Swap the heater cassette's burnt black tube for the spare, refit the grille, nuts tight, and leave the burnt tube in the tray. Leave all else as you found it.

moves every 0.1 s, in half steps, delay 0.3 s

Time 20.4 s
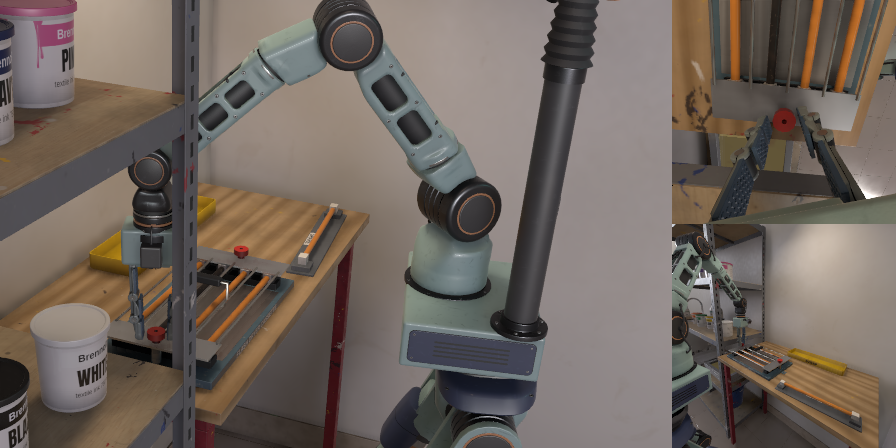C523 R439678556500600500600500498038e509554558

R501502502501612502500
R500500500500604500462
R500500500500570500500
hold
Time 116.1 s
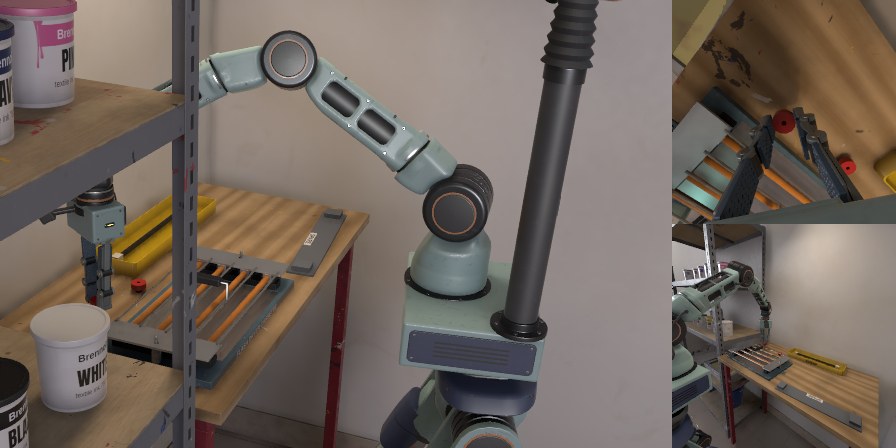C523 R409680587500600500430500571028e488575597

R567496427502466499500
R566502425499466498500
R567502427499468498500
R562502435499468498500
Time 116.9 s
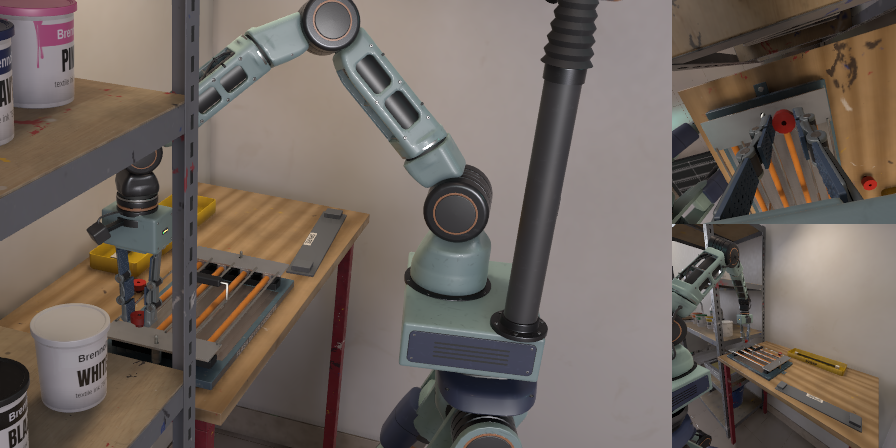C523 R434674558500600500404500529028e501558589

R504500495500494500500
hold
R498500501
R499502503
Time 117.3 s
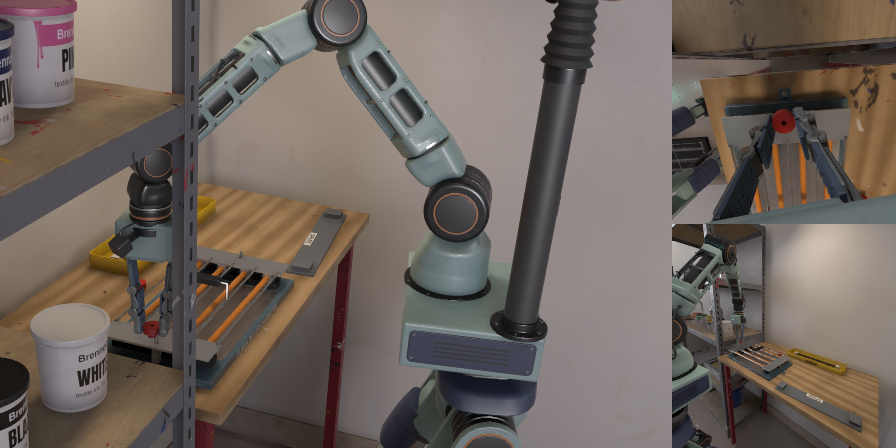C523 R439674552500600501401500511028e503556588

R503502517
R504502530
R503502526
R503506512
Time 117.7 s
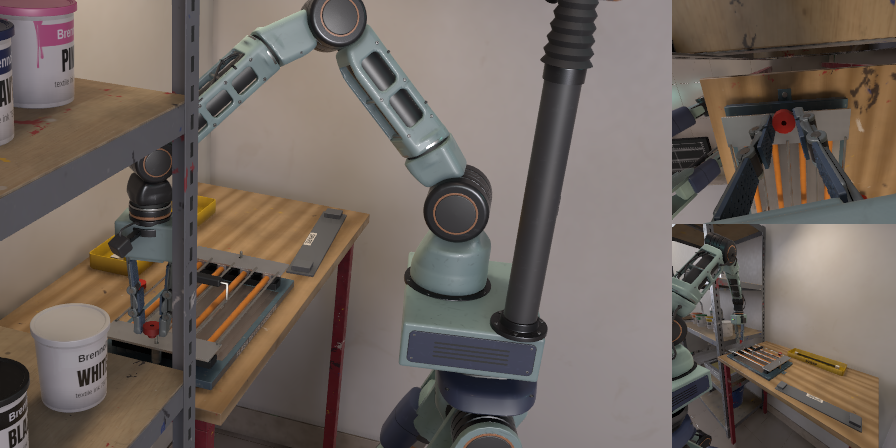C523 R439674553500600500401500511028e503556588

R501508502
R499512498
R499512498
R500508500
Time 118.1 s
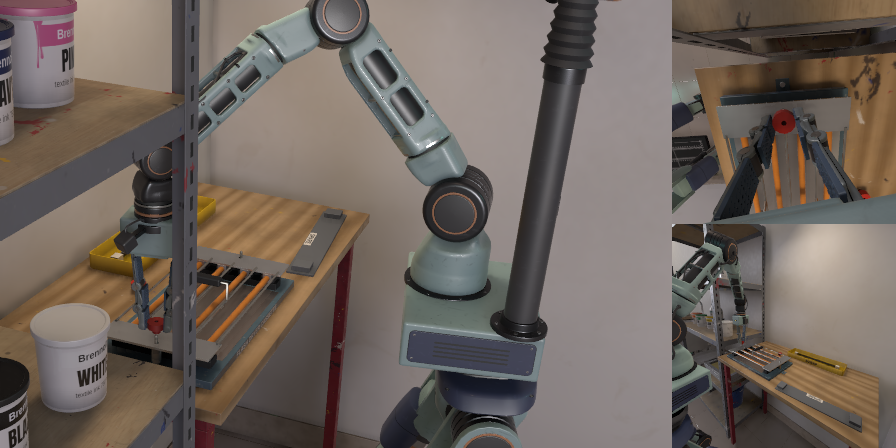C523 R440675557500600500401500511028e505555590

hold
hold
R500506500
R500510500500508500500
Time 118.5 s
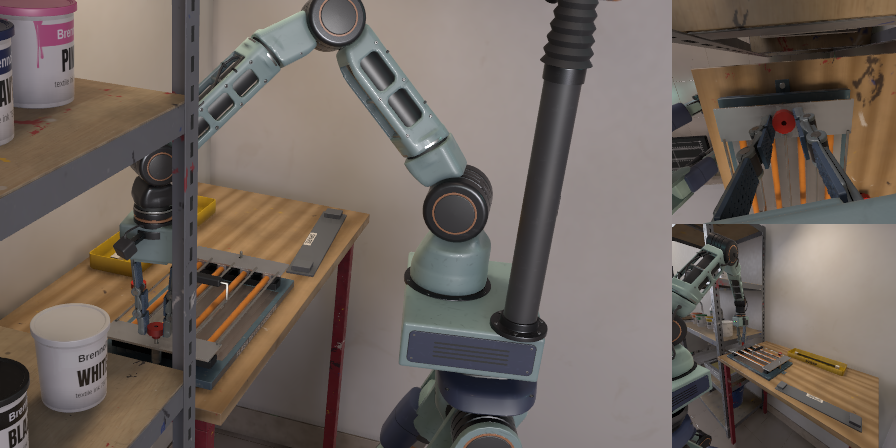C523 R440677557500600500401500511028e503556590

R500508500500542500500
R501502502500580500500
R501500502500598500500
R501500502502602499500
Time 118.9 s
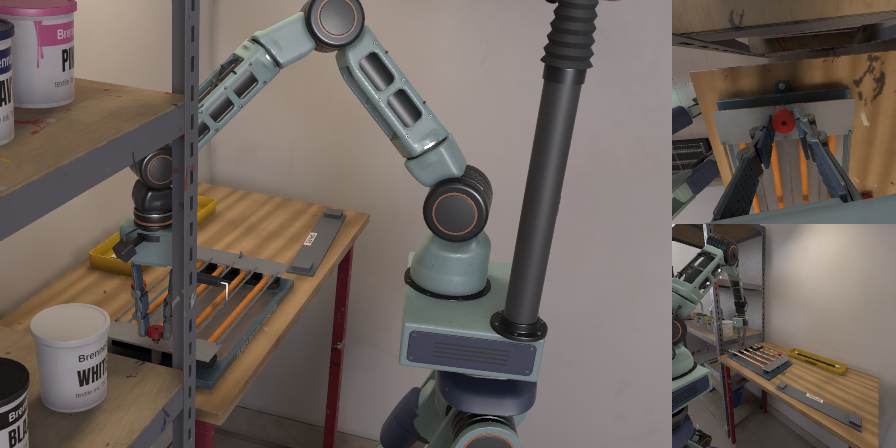C523 R440678557500600500402500518028e503557589

R501500502502602499500
R501500502502602499500
R501500502500602500500e503496477
R501500502502602499500
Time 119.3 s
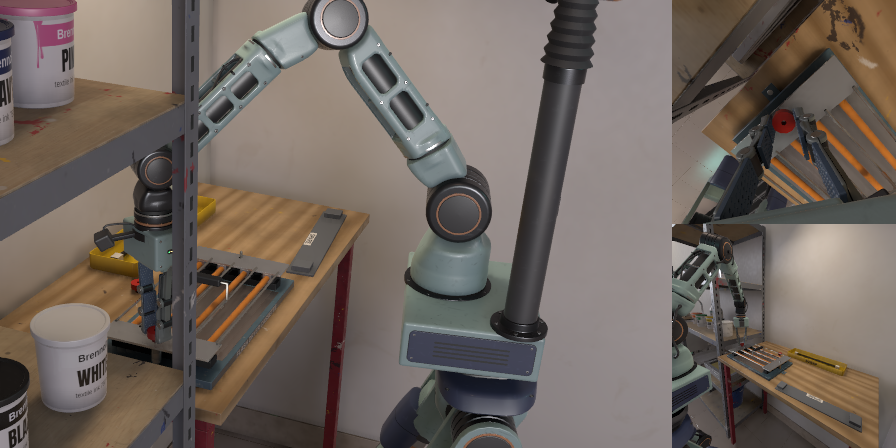C523 R440678557500600500438500579028e504555584

R501500502502602499500
R501500502502602499500
R501500502500604500500
R502500503502604499500
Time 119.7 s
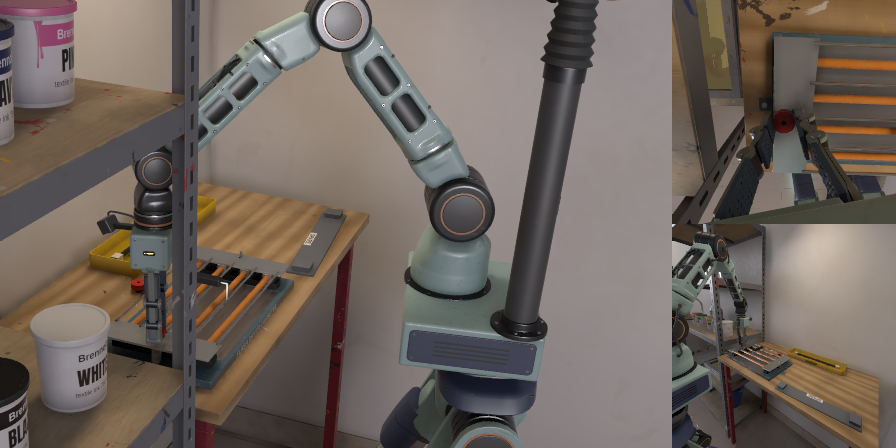C523 R440678557500600500509500600028e505554578

R502502503502602499500
R502502503503600501500
R502502503502604499500
R502502503502602499500
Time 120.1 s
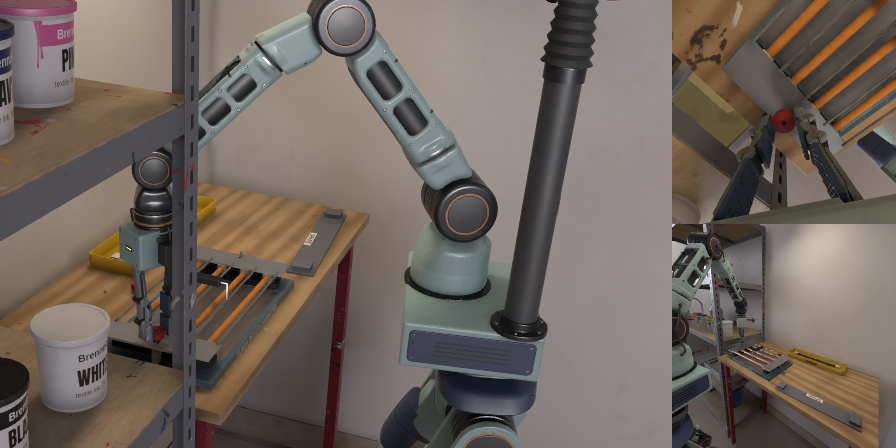C523 R440678556500600499576500565028e506553571

R502502503502602499500
R502502503502600499500
R502502503502602499500
R501502502503596498500
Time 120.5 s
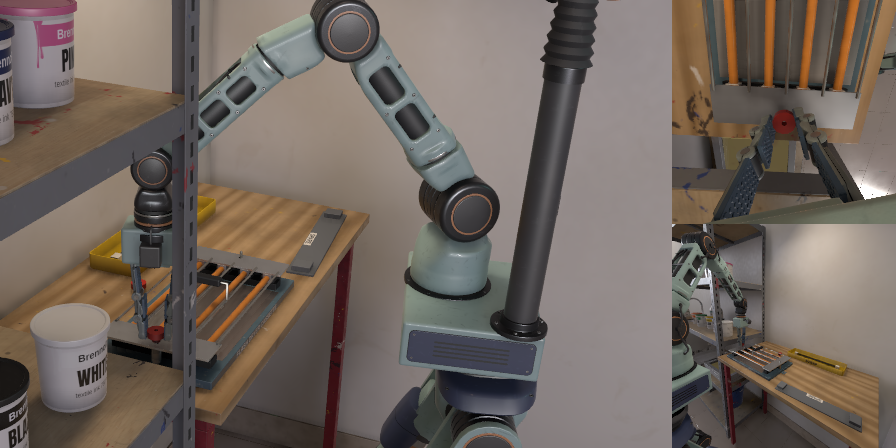C523 R440678557500600499600500494027e508553565

R501502502502560499500
R501502502502522499500
hold
hold
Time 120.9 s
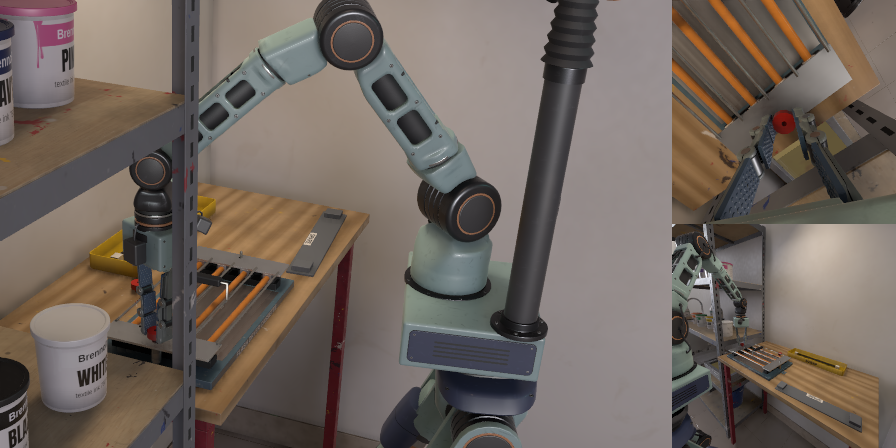C523 R440678556500600500572500430027e509554559

R502502503502506499511
R502502503502504499500
R500500500500462500500e495498519
R499500498499414498500
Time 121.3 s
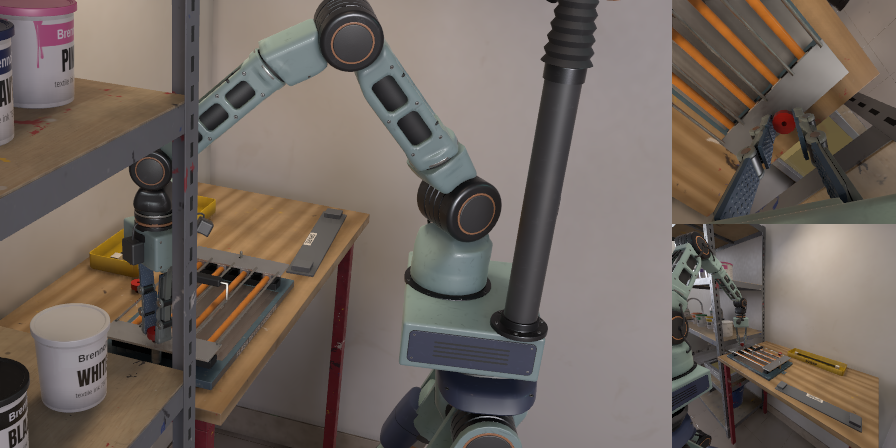C523 R440678557500600500568500427027e509554558

R500500500499392498500
R499500498500390500500
R499498498498388501500
R500498500498390501500
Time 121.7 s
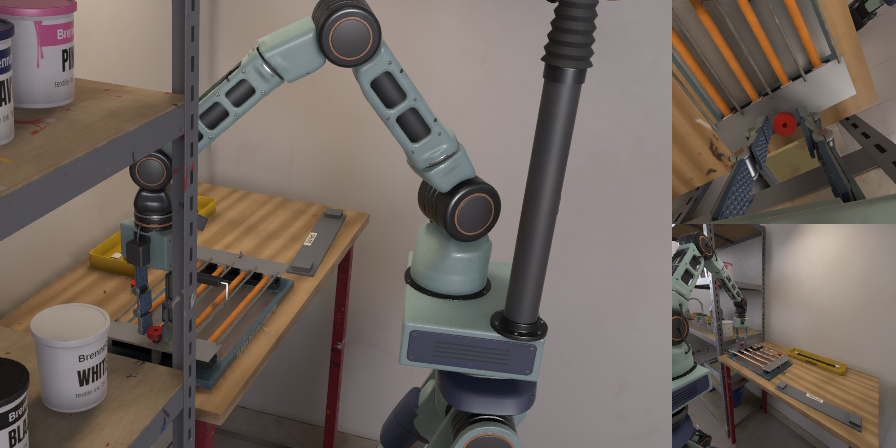C523 R440678557500600500591500458038e508554561

R500500500500390500500
R499500498500388500500
R499500498499388498500
R500500500499390498500
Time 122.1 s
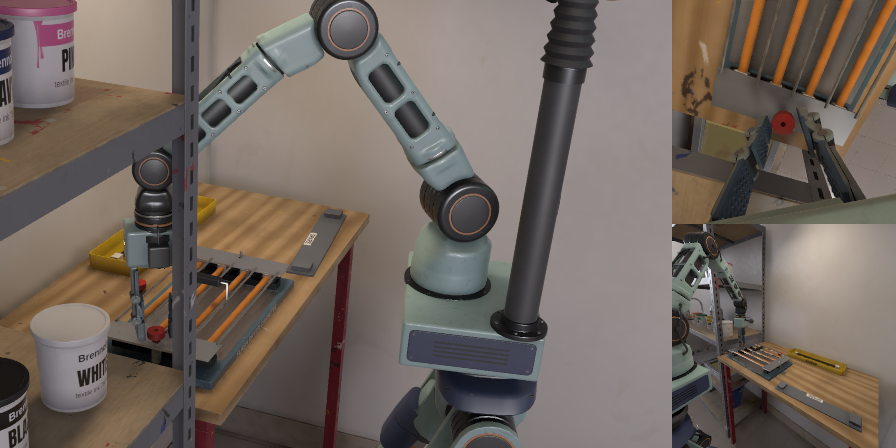C523 R440678557500600500592500539038e507553568

R500500500499390498500
R500500500498390501500
R500500500498390501500
R500500500500392500500
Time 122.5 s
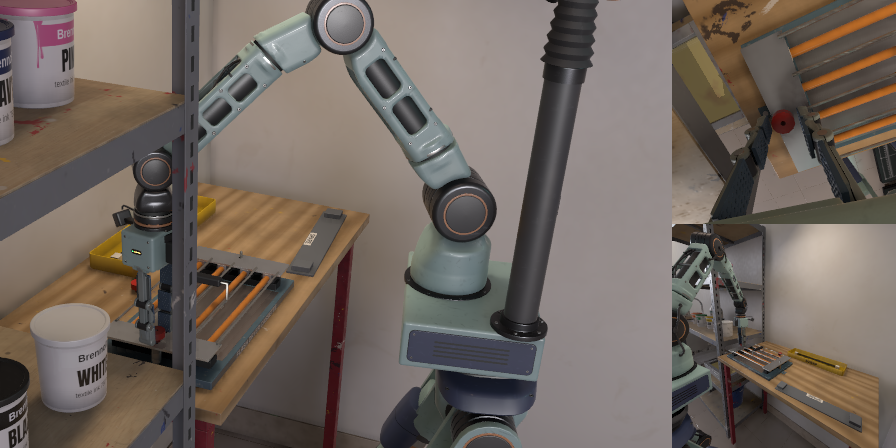C523 R440678557500600500532500595038e506554574

R500500500500390500500
R500500500500388500500
R500500500500392500500
R500500500499390498500e489512541
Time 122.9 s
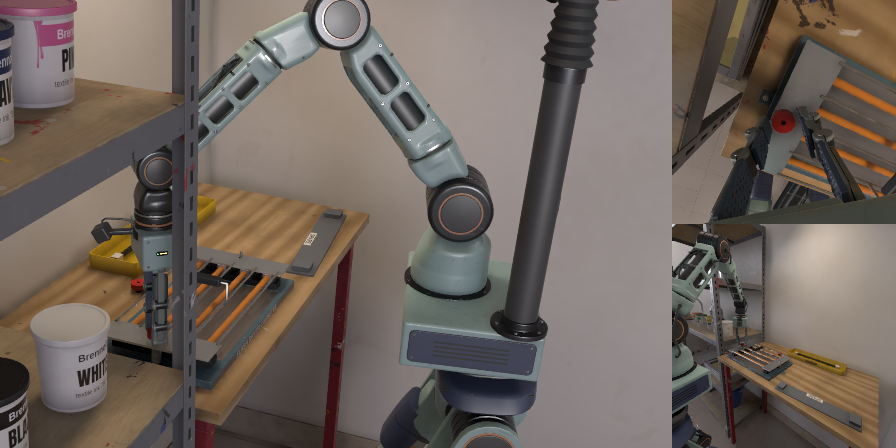C523 R440678557500600500451500587038e505554581

R500500500499390498500
R498500501500390500500
R499500498498390501500
R500500500498390501500
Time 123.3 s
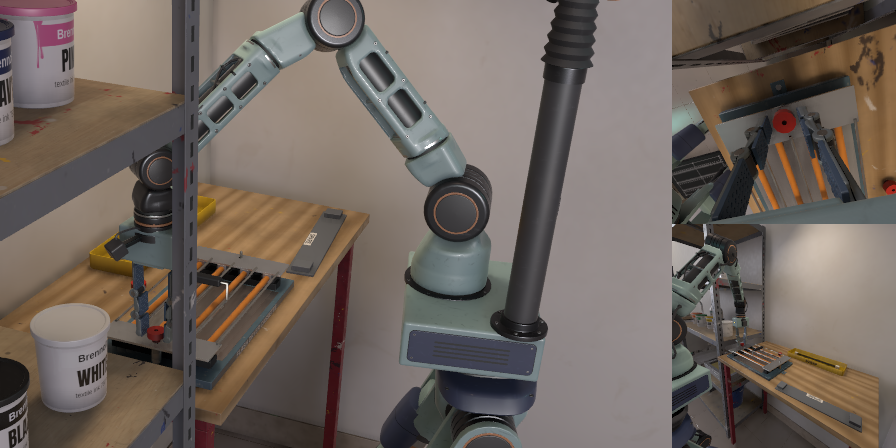C523 R440678557500600500402500522038e503556588

R500500500500390500500
R500500500500390500500
R500500500500390500500
R500500500498390501500
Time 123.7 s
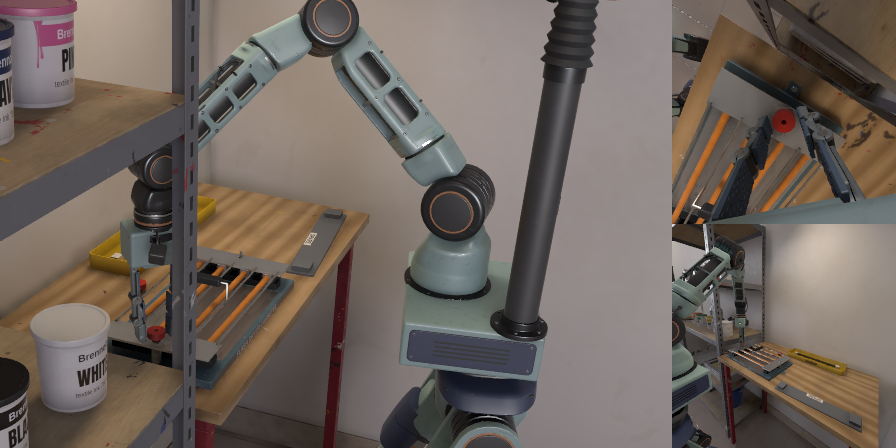C523 R440678557500600500418500443038e501559596

R500500500498390501500
R500500500500398500462e489528537
R500500500500428500500
hold
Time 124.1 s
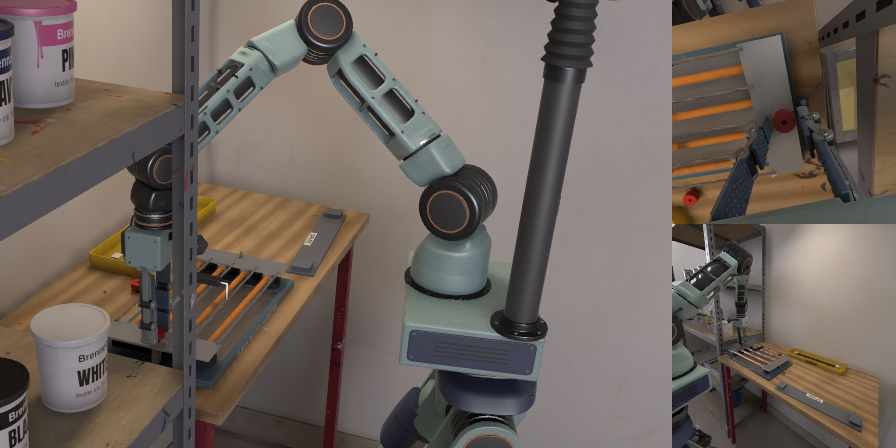C523 R440678557500600500487500401038e499564604

R500500500500534500500
R500500500500586500500
R500500500500608500500
R500500500500612500500
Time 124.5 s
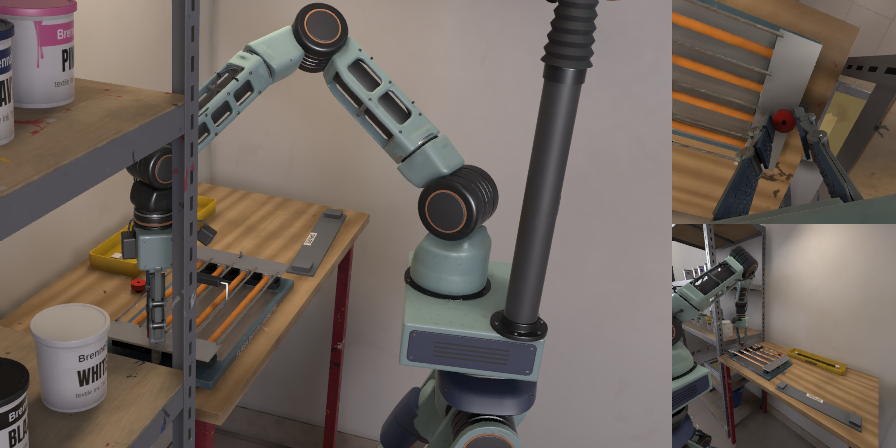C523 R440678557500600500526500403029e497568609

R500502500502612499500
R500502500502610499500
R500502500500610500500
R500502500502610499500
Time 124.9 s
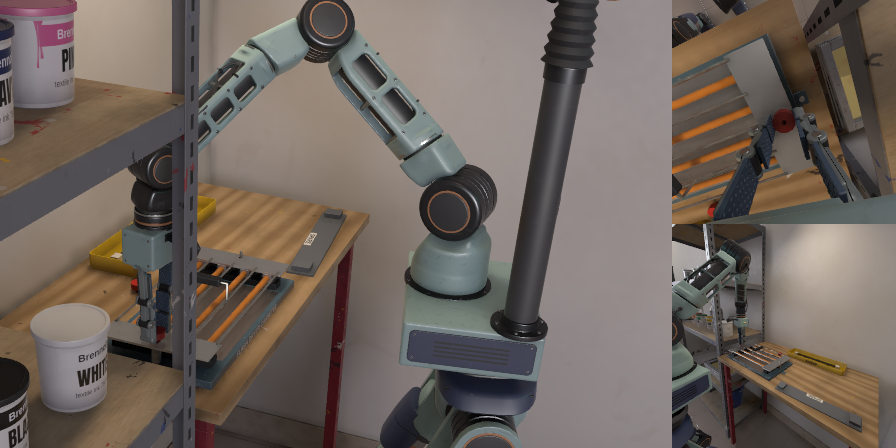C523 R440678557500600500449500414029e500562602

R500502500502612499500
R500502500500612500500
R500502500502612499500
R500502500501612497500e505494472
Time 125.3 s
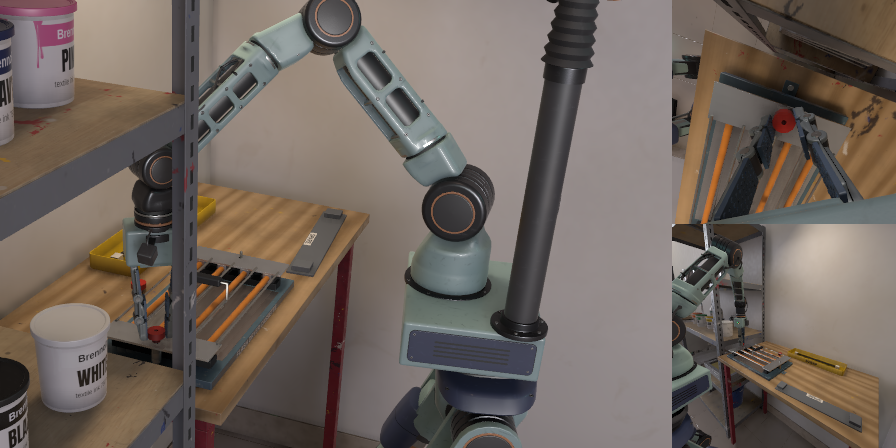C523 R440678557500600500402500479029e502558594

R500502500499610498500
R501502502500610500500
R501502502502612499500
R501502502501610497500
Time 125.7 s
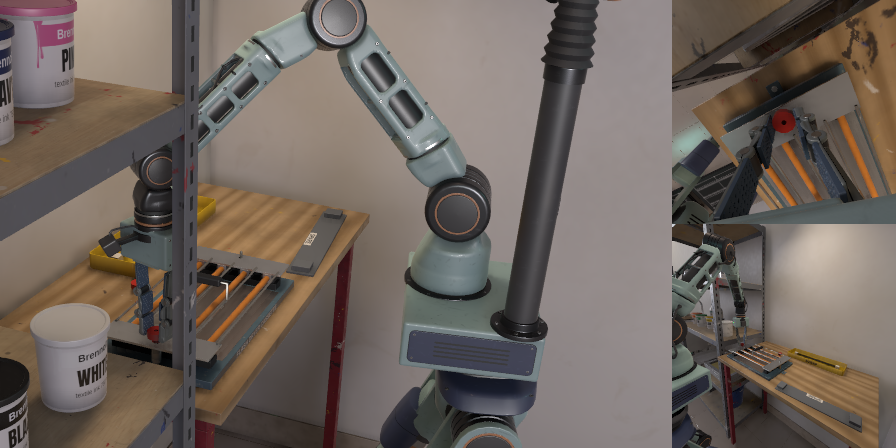C523 R440678557500600500419500559029e503556586

R501504502500612500500
R501504502500610500500
R501504502502610499500
R501504502502612499500
